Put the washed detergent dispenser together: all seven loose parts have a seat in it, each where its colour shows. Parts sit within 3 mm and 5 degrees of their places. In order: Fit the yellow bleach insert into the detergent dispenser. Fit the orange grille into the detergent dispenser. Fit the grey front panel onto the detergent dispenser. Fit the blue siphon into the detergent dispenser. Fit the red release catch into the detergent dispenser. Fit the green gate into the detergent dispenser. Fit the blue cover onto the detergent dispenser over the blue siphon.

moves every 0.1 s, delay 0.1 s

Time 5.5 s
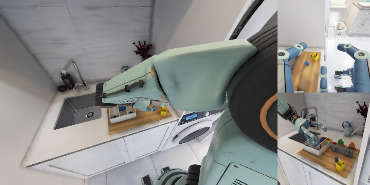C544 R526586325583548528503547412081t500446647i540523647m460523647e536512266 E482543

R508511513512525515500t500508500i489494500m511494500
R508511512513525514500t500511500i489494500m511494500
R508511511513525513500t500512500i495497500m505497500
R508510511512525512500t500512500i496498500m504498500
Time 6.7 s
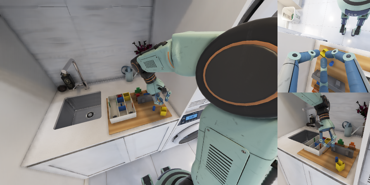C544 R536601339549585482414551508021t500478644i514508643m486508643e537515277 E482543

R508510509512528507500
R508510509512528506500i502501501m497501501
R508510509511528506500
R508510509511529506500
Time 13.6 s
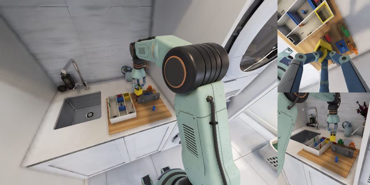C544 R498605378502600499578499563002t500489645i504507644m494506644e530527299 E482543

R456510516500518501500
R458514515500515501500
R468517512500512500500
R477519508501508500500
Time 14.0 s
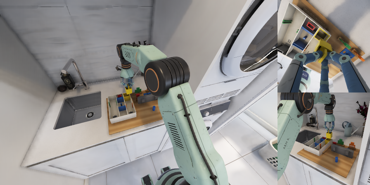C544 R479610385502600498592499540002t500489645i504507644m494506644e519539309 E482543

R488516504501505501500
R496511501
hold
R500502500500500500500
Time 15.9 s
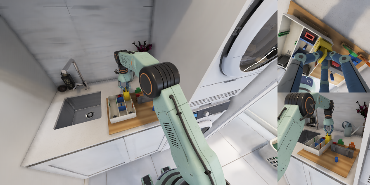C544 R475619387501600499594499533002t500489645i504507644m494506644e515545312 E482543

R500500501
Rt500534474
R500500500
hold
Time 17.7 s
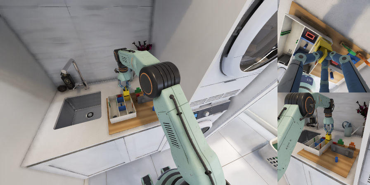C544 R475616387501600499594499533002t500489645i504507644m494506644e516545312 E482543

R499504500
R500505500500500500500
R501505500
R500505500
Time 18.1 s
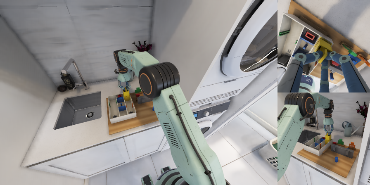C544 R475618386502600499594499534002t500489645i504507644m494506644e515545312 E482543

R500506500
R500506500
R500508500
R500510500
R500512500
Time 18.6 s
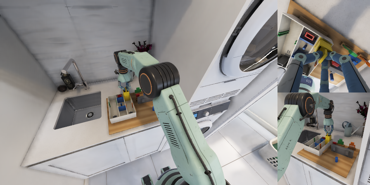C544 R475619387502600499594499534002t500490645i504507644m494507644e515545312 E482543

R499514500
R499514500
R500513500
R500501501i466475459
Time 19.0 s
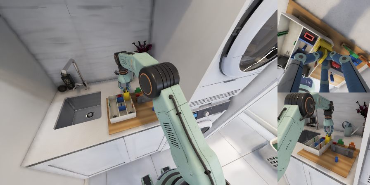C544 R475620387501600500594499534002t500490644i504507643m494507644e515545313 E482543

R499500501
hold
hold
hold
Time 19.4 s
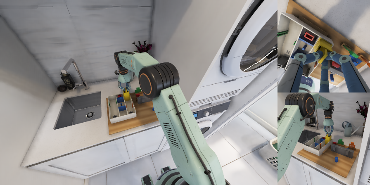C544 R475620387502600499594499534002t500490645i504507643m494507644e515546312 E482543

hold
R500504500
R500508499
R500512500
R500516500
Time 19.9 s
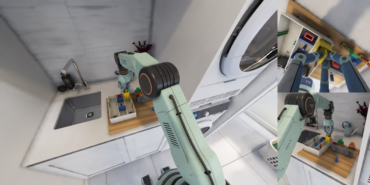C544 R475621387501600500594499534002t500490644i504507643m494507644e515545313 E482543

R500520500
R499523500
R499524500
R500524500
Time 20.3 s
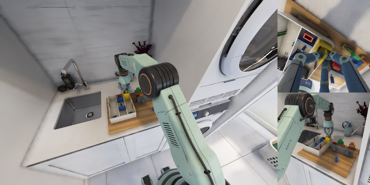C543 R475624387501600500594499534002t500490644i504507643m494507644e515546313 E482543

R500523500
R500523500
R500523500
R500523500
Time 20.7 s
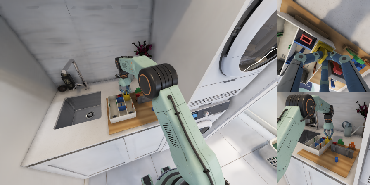C543 R475628387501600500594499534002t500490644i504507643m494507644e515547314 E482543

R500524500
R500524500
R500522500
R501521500
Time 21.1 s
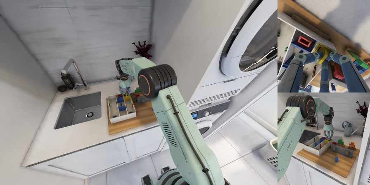C543 R475632387501600500594499534002t500490644i504507643m494507644e514548315 E482543

R501521500i466475460
R501521500t500533475
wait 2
R501522500
R501524500
R501526500
R501527500
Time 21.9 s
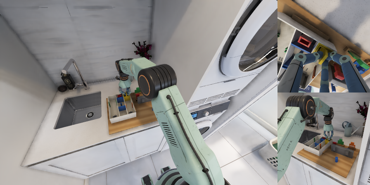C543 R475633387501600500594499534002t500491644i503508643m494507644e514548315 E482543

R501524500
R501524500
hold
hold
R501512500499500499500t500526483i472480473m529480472
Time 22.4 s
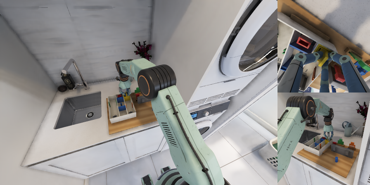C543 R474634387501600500594499534002t500491644i503508643m494507644e514548315 E482543

R501503500500500500500t500509495i489492493m512492493
R501501500t500499500i501500500m499500500
R501500500t500497500i502501500m498502500
R500495500t500496499i503502499m497502499
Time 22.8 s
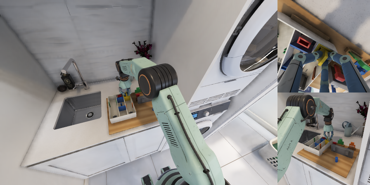C544 R475633386501600501594499534006t500488645i505509644m493508645e515547313 E482543

R501490501500499500500t500481501i517507501m484507501
R509485505500494500500t500477501i520508502m482507502
R520483509500489500500t500484502i519506502m484506502
R529486514500483500500t500495501i511503502m491503501
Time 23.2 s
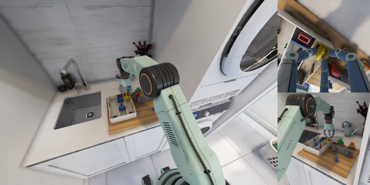C544 R478628388501600501592499540038t500469646i520515645m479514646e516546313 E482543

R533491516500478500500
R533495517500475500500m498501500
R534497516500472499500t500509499i501500500
R532499515500471499500t500510498i501500500m499500500
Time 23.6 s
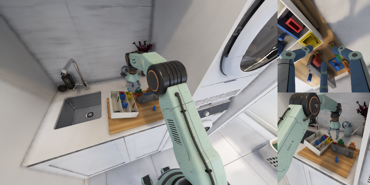C544 R491624395500600501573500568052t500462648i527516647m473516646e522545315 E482543

R528499514500471500500t500505499
R526499513500471500500t500500499
R526499513500471500500t500498500
R528499514500471500500
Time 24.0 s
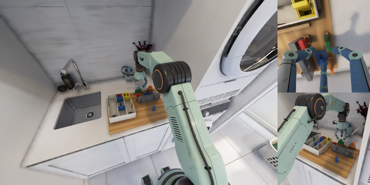C544 R503623401500600500537500593048t500469646i528516647m472516646e527547318 E482543

R530500515500472499500
R532500516500475499500
R532500516500478500500
R529501515500483500500
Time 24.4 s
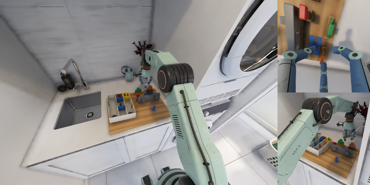C544 R517622407500600500498500600048t500468646i528516647m472516646e533550322 E482543

R524502512500488500500
R515504507500493500500
R507504503
R502503501
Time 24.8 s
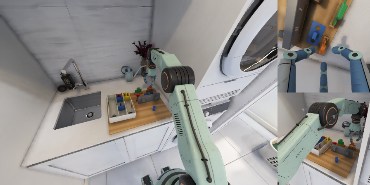C544 R525623411499600500482500598048t500468646i528516647m472516646e537555326 E482543

hold
hold
R499503499503497498500t500504500i496497500m504498500
R499506499506494497500
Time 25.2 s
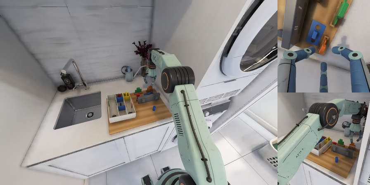C544 R526624412500600500482500598048t500468646i528516647m472516646e537555326 E482543

R498508499506494497500i495497500m504498500
R498511499505495497500t500504501i495497500m504498500
R499513499503496498500i495497500m504498500
R500513499502498499500t500504500i495497500m504498500
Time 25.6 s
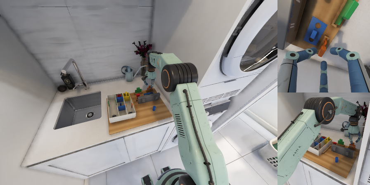C544 R525628412504600508473493596037t500473647i522513647m477513646e536550323 E482543

R500509500t500506500i495497500m504497500
R500506500t500506500i495497500m504497500
Rt500505500i495497500m504497500
R500502500t500505500i495497500m504498500
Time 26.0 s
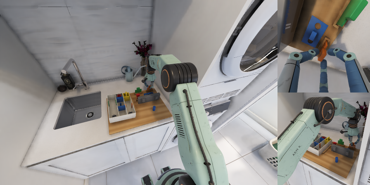C544 R525632411504599510472492596025t500479647i517510647m481511647e536550323 E482543

Rt500505500i495497500m504498500
R500500500t500505500i495497500m504498500
Rt500500499i499500500m504498500
Rt500502499i497498498m501499499
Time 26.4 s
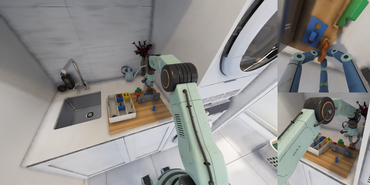C544 R525632412504599510472492596017t500483647i513508648m485509647e536550323 E482543

Rt500510495i488492492m510493494
Rt500519491i479487486m518489488
R500498500t500523487i475484481m523486483
R500494500t500523487i482485485m518487486
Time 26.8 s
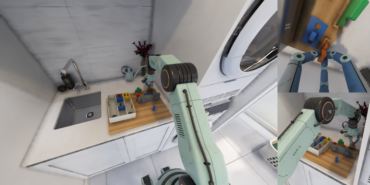C544 R525632411504599509472492596007t500484646i505506644m493507643e536550323 E482543

R499489499i484484486m515487488
R499487499t500521488i485484487m514486489
R499487499
R500489499
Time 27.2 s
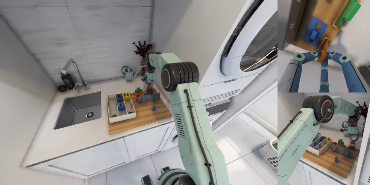C544 R525627411504599510472492596006t500484646i505506644m493507643e536548322 E482543

R500494500t500522488i486483487m513485489
hold
Ri487482487
hold
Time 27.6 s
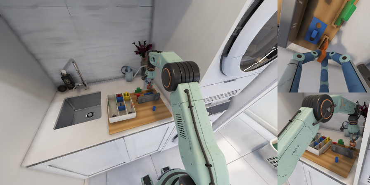C544 R525625411504599510472492596006t500484646i505506644m493506643e536548321 E482543

R500499499t500523487i488482488m512485490
R499496499
R497491498
R492484491i488482488m510485490
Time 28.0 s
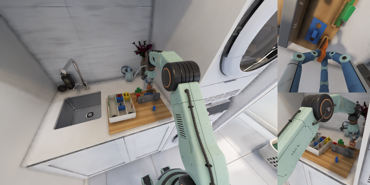C544 R525624411504599510472492596006t500484646i505506644m493506643e536547321 E482543

R485479483499500499500
R477480475498499499500t500524486i489482488
R471483469497499499500
R468487465496500499500i490481489m509485491
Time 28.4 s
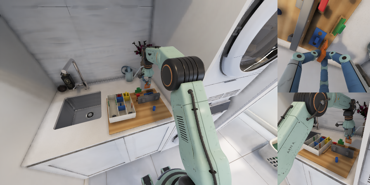C544 R517616402505600508471494596006t500484646i505505644m493506643e533541315 E482543

R467490463496500500500
R467494463496500500500
R467496463496500499500
R467498464496500499500t500524485i491481489m508484491
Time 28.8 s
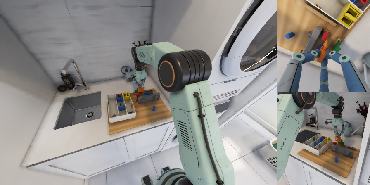C544 R503612386506600503471499596006t500484647i505505644m493506643e529533306 E482543

R467500464496500499500
R468503464496500499500i492480490m507484492
R470505467
R476507473498500500500
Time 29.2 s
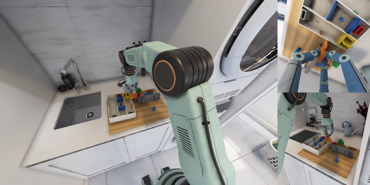C544 R489613370509600498471504596006t500483646i505505644m493505643e524529299 E482543

R482509479
R489509488t500526485i493482490m506484492
R496508496
R499505499
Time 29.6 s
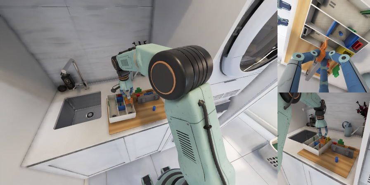C544 R482616363509600497471505596006t500483647i505505644m493505644e521528296 E482543

hold
hold
hold
R501500501499499502500
R502500501499498506500
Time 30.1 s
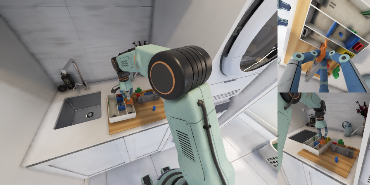C544 R482617362508600497471506596006t500483647i505505644m493505644e521528296 E482543

R503501501500499507500
R502501500
R500502500
R499503500t500526484i493482491m505484493
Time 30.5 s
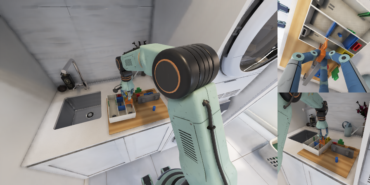C544 R482618363501600496470504595006t500483647i505505644m493505644e523527295 E482543

R500504500
R500505500
R500505500
R499505500
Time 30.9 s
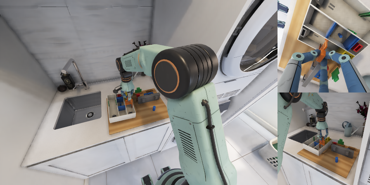C544 R482619363501600496470504595006t500483646i505505644m492505644e523527296 E482543

R499505500
R500505500
R500505499
R500506499
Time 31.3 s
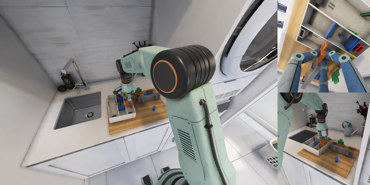C544 R482622363501600496470504595006t500483646i505505644m492505644e523528296 E482543

R500506500
R500505500
R499505500
R499506500
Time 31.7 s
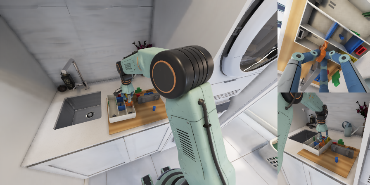C544 R482624362501600496470504595006t500483646i505505644m492505644e522528297 E482543

R500506500
R500505500
R500505500
R500505500
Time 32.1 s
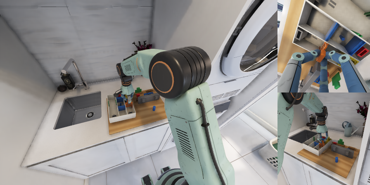C544 R482626362501600496470504595006t500483646i505505644m492505644e522529298 E482543

R500505500
R499505499
R499505499
R500506500
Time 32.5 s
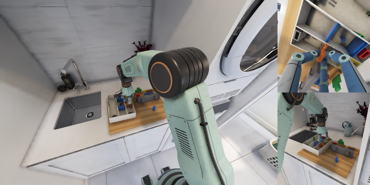C544 R481629362501600496470504595006t500483646i505505644m492505644e521530298 E482543

R500506500
R500505500
R500504500
R500503500
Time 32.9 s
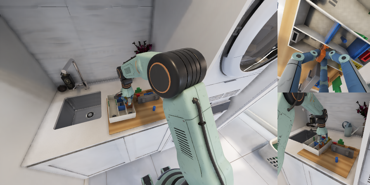C544 R481631362501600496470504595006t500483646i505505644m492505644e521530299 E482543

R500503499
hold
R499503500
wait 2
R500502500t500514493i495494496m504494497
R500500500t500501500i499500500m501500500
Rt500498500i502501500m498501500
R500498500t500496500i504501500m496501500
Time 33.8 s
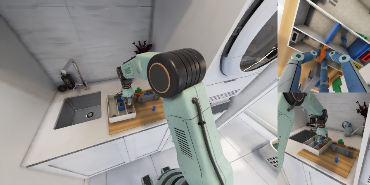C544 R481631362501600496470504595008t500482647i505506645m492506644e521531299 E482543

R500494500t500490499i515507500m489505500
R502490501t500476499i530514501m476513502
R511489506t500477499i528514501m476514502
R522489511t500486500i519510501
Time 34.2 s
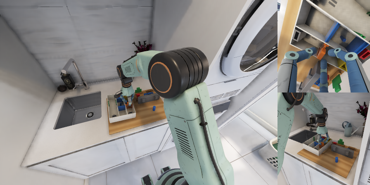C544 R482628363501600496470504595042t500466647i523514645m478513645e522530298 E482543

R532491517501500500500t500497500m491505501
R540494521502501500500i503501501
R543497523
R543499522501501501500
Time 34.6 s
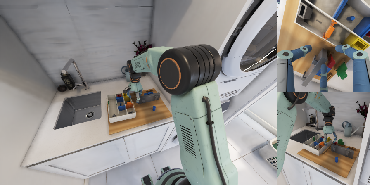C544 R497625371501600498470502596067t500458646i536521646m465521647e527528299 E482543

R541500522502501501500m499500500
R539500520502501500500
R532500517
R524501513
